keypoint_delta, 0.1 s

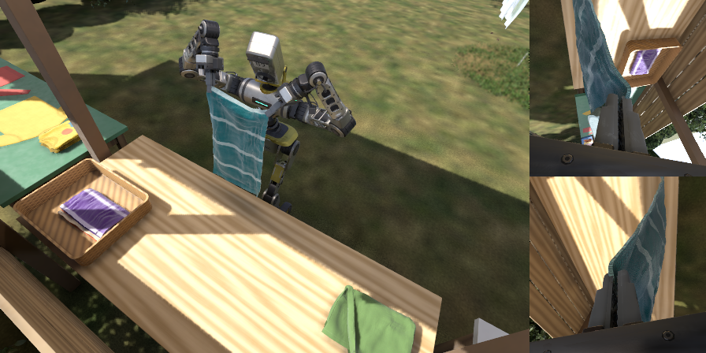R -182 577 947, -1 88 -48, 48 42 77, 3. L 48 571 803, -67 74 1, -48 -42 -77, 3. Base. Camera 1936, 4 75 66, 100 -6 0

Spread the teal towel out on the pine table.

R499500501498498497502502504 L499500500498498497502502504 B500500513
